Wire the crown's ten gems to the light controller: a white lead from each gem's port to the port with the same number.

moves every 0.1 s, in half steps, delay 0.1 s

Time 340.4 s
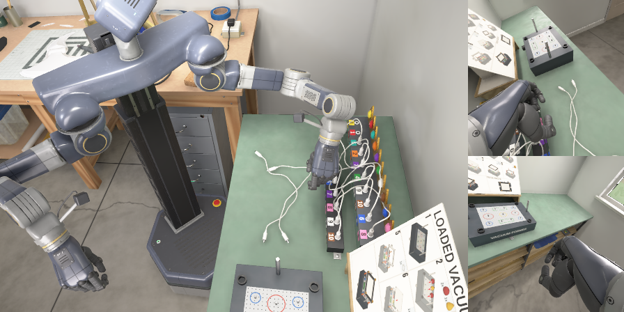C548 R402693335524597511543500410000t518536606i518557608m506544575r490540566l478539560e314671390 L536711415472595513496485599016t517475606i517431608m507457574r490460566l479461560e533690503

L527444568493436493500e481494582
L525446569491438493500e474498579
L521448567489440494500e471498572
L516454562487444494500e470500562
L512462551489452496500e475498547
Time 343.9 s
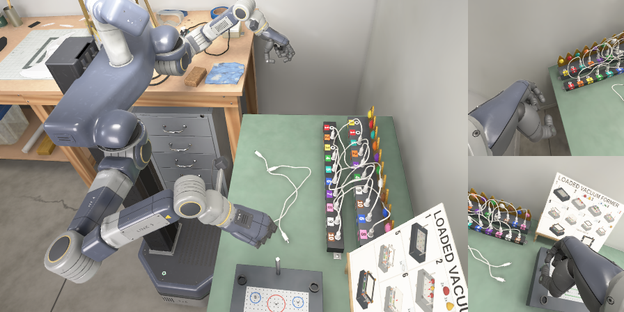C548 R494693359509597525594500467000t518536606i518557608m506544575r490540566l478539560e393671336 L523693533500597474400500499016t517475606i517431608m507457574r490460566l479461560e443689582

E499500
E485500
E456500
E422500
E392500
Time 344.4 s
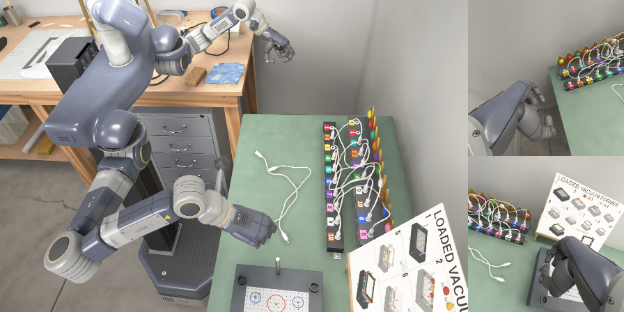C548 R494693359509597525594500467000t518536606i518557608m506544575r490540566l478539560e393671336 L523693533500597474400500499016t517475606i517431608m507457574r490460566l479461560e443688582

E377500
E379500
E399500
E432500
hold
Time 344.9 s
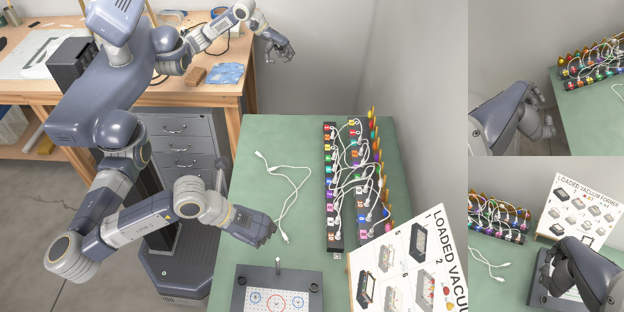C548 R494693359509597525594500467000t518536606i518557608m506544575r490540566l478539560e393671336 L523693533500597474400500499016t517475606i517431608m507457574r490460566l479461560e443688582

hold
hold
hold
hold
hold
L496510466500500502500
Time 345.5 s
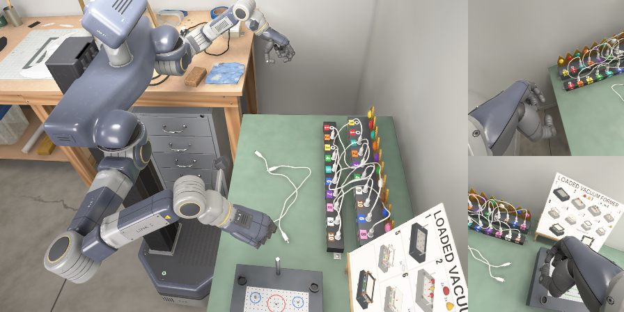C548 R494693359509597525594500467000t518536606i518557608m506544575r490540566l478539560e393671336 L523693533500597474400500499016t517475606i517431608m507457574r490460566l479461560e443688582

L494520430501498504500
L492528404501496504500
L492530390501494506500e568488481
L491532384499492506500e579484473
L491534384499490506500e587488463
